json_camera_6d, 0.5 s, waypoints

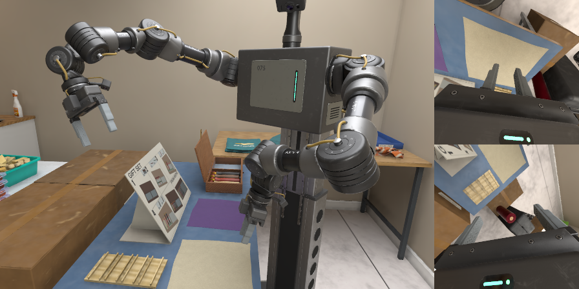R -321 -26 752, 39 92 4, 80 -32 -51, 110. L 85 282 864, -29 92 25, 3 27 -96, 34. Base. Camera 622, 1 -96 -27
{"right": {"position": [-0.321, -0.026, 0.752], "rotation": [0.451, -0.234, 0.861, 0.801, -0.319, -0.507], "gripper": 0.110}, "left": {"position": [0.085, 0.282, 0.864], "rotation": [0.955, 0.274, 0.112, 0.035, 0.269, -0.962], "gripper": 0.034}, "base": [0.000, 0.000, 0.000]}

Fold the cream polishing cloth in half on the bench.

{"right": {"position": [-0.322, -0.027, 0.755], "rotation": [0.452, -0.233, 0.861, 0.800, -0.320, -0.507], "gripper": 0.110}, "left": {"position": [0.084, 0.281, 0.865], "rotation": [0.955, 0.274, 0.111, 0.035, 0.268, -0.963], "gripper": 0.034}, "base": [0.000, 0.000, 0.025]}
